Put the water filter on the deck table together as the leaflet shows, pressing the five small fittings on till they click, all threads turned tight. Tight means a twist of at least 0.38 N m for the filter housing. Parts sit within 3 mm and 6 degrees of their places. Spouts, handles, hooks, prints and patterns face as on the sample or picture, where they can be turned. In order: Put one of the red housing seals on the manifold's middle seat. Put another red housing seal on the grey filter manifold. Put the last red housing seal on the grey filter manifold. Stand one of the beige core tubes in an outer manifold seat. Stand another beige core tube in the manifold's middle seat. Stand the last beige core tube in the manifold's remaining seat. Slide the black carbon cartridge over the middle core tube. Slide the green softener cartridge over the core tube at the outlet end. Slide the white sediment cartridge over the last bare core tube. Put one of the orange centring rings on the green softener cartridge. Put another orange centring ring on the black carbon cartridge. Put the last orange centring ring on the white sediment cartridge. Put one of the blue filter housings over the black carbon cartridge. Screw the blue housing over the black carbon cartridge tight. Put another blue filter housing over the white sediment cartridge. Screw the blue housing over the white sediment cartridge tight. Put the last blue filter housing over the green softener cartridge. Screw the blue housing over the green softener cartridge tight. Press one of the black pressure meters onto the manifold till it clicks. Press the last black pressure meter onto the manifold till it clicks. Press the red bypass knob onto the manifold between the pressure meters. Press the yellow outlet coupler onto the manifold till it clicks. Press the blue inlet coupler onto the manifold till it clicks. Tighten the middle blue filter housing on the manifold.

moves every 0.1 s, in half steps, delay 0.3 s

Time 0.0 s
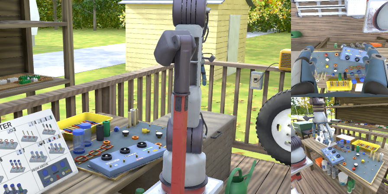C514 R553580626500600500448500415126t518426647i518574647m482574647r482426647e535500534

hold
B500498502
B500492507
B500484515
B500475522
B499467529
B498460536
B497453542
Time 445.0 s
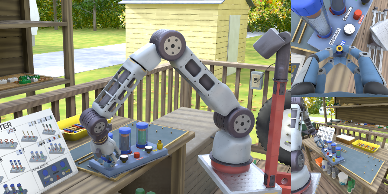C514 R466648576516583553596500471010t518488647i518513647m482506645r482496645e520530564

Ri502479490
Ri502480490
Ri502480490
Rt500513494i502477488m500482490r500518490
R498502501t500523488i502464477m500469480r500531479
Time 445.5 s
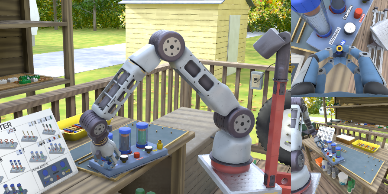C514 R466650576516583554596500471009t518488646i518513647m482506645r482496645e519530564

R497502503t500531480i502454464m500459467r500541466
R497506503t500531480i502453463
R497510503i502453463m500459467r500541466
R497514503t500532480i500453465
R499516502
R499520502
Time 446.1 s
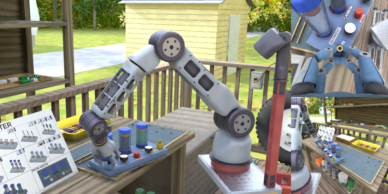C514 R465650576516583554596500471009t518489645i518513647m482505645r482496645e519531564

R501524502
R501526504
R501530504
hold
R500502500498500499500
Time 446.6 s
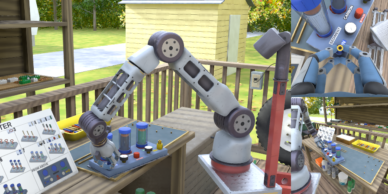C514 R465651576516582555596500471009t519489645i518514647m482505645r482496645e518532564

R500500500498500501500
hold
hold
hold
hold
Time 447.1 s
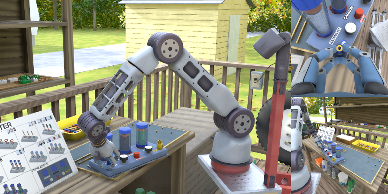C514 R465651576517582555596499471009t518489646i518513647m482505645r482496645e517532563

R502498501499500504500
R502494499
R501492498
hold
hold
Rt500517491i500472485m500476486r500524485
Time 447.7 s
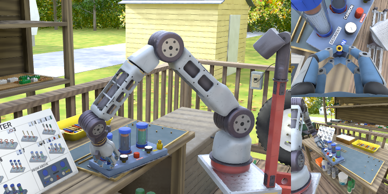C514 R465650576516583553596499471009t518489646i518513647m482505645r482496645e518531564

R501492498t501500500i500499500m500499500r500501500
Rt500499500i500501500m500501500r500499500
R501492498
Rt500500499i500502500m500500499r500500499
Rm500500499
Rt500496500i500505500m500504500r500496500
Rt500491500i500507500m500511501r500488501
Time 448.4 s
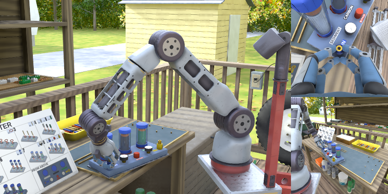C514 R465649576516583553596500471013t518486646i518514648m482508646r482494646e519530564

Rt500487500i500509499m500515501r500483501
Rt500489500i500509499m500515501r500484501
Rt500495500i500506499r500489500
Rt501500500r500494500
R500482500
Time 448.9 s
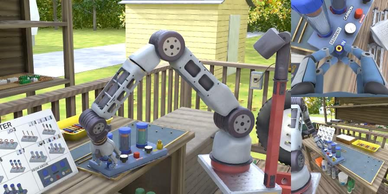C514 R465649576516583554596500471028t518477646i518521647m482516646r482485646e519530564

R502460501500502500500t500499500i500502500m500503500r500497500
R502442507499518510500t500495500i500505500m500506500r500494500
R502438513500536521500t500492500i500509500m500509500r500491500
R505444518501552530500t500490500i500511500m500511500r500489500
R505460518502560534500m500508500
